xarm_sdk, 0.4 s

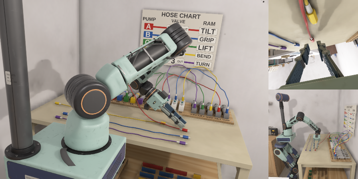R 469 -258 841, -10 -81 -57, 99 -11 -2, 28. Camera -521 -281 1295, 92 24 -31, 28 -96 7
arm.set_servo_cartesian([469.3, -257.7, 841.2, -178.4, 54.9, 84.9])
arm.set_gripper_position(171)

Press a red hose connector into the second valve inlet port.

arm.set_servo_cartesian([468.7, -263.8, 823.0, -178.9, 55.5, 84.9])
arm.set_gripper_position(150)
